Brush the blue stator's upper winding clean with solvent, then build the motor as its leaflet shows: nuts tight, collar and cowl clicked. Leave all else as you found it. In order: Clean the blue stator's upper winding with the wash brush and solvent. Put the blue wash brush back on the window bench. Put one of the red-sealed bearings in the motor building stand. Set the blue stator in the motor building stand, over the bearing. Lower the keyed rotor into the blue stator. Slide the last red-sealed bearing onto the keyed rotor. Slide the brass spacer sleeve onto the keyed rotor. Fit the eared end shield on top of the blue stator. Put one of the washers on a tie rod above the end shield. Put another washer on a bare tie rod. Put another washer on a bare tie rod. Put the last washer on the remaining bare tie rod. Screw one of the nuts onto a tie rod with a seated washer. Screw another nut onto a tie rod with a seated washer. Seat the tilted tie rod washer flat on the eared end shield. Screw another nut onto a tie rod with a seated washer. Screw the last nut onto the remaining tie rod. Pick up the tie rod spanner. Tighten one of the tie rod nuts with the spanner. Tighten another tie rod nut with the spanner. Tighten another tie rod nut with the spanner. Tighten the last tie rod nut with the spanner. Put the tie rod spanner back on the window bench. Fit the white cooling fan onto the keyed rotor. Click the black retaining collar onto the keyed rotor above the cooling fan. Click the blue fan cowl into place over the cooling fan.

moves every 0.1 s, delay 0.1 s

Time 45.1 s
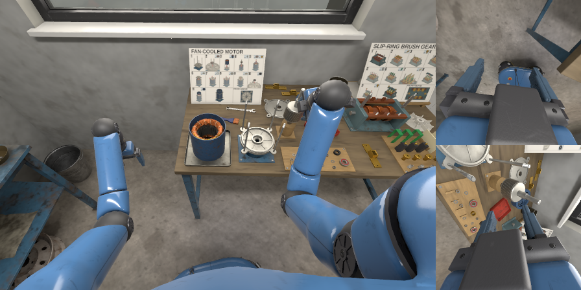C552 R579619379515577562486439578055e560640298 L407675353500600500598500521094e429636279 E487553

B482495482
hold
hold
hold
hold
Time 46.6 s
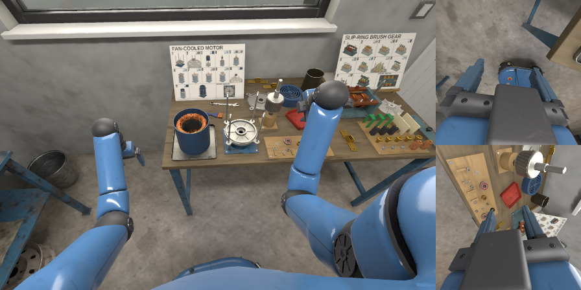C552 R580623381514580559487443581055e561639298 L407676353500600500598500521094e429636279 E487553

R509549517482501505500
R510551517480501505500
R510552516481501505500
R510551515482501504500
R510549514484501504500
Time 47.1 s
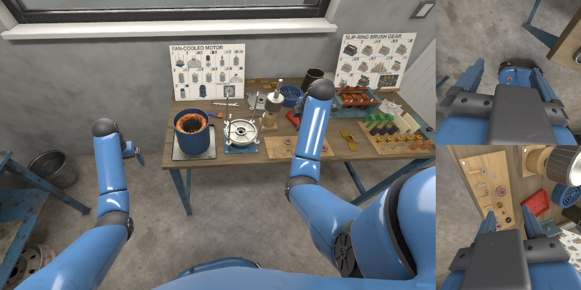C553 R586650389506596528493472596055e564634305 L407676353500600500598500521094e429636279 E487553

R509545513485501504500
R506540508487501503500
R503534504490501502500
R501526501495501501500
R501518500
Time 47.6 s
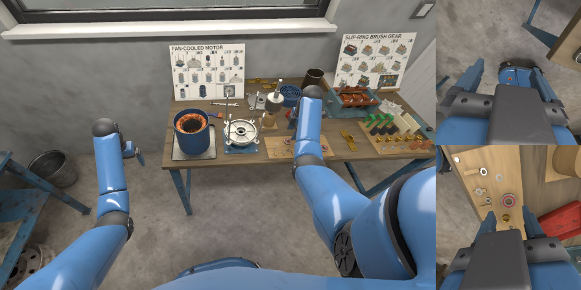C553 R589674395500600501495499600055e568622317 L407676353500600500598500521094e429636278 E487553

R500509500
R500502500
hold
hold
R499507501
